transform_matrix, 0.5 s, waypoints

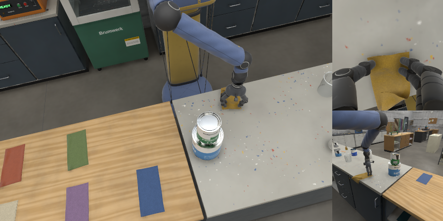R 771 89 23, 0 0 -100, -43 -90 0, 62, tips 0 -44 176, 15 42 178, -15 41 178. Camera 1514 -382 1210, -56 5 -83, 22 97 -9
matrix: 0.902 -0.431 0.004 0.771 -0.431 -0.902 -0.005 0.089 0.005 0.003 -1.000 0.023; gripper: 0.062; thumb: 0.000 -0.044 0.176; index: 0.015 0.042 0.178; middle: -0.015 0.041 0.178

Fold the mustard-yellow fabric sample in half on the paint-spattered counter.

matrix: 0.916 -0.401 -0.004 0.703 -0.401 -0.916 0.003 0.090 -0.005 -0.001 -1.000 0.019; gripper: 0.064; thumb: 0.000 -0.043 0.177; index: 0.015 0.044 0.179; middle: -0.015 0.044 0.179
